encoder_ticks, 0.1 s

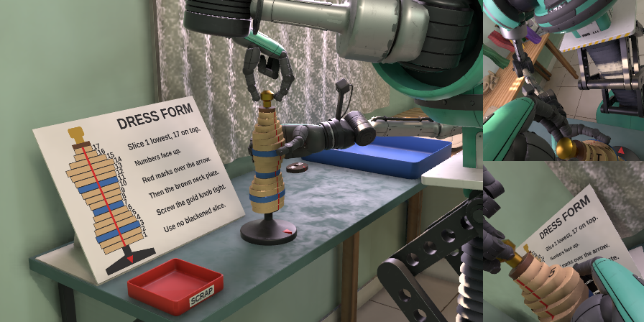R joints 21 35 -55 117 9 -15 108, 404 103 188, -2 99 -16, 100 2 -1, 51, tips 16 13 124, 21 78 125, 4 79 125, -12 78 122, -27 78 110. L joints 108 42 -97 94 136 -88 -86, 407 96 298, 0 0 -100, 73 68 0, 28, tips 16 -25 125, 23 -69 125, 6 -67 125, -10 -42 56, -22 -42 51. Torso joints 276. Camera -295 1054 496, 60 -75 -27, -78 -62 -2
2289,2444,1425,3382,2153,1877,3281,51,16,13,124,21,78,125,4,79,125,-12,78,122,-27,78,110,3273,2528,945,3120,3598,1047,1075,28,16,-25,125,23,-69,125,6,-67,125,-10,-42,56,-22,-42,51,276

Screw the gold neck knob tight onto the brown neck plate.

2288,2444,1422,3376,2152,1882,3282,36,14,34,120,20,68,124,5,73,124,-12,75,122,-28,78,110,3297,2647,926,3254,3538,1252,1363,35,15,-22,124,23,-71,125,6,-72,125,-10,-40,62,-22,-40,55,280
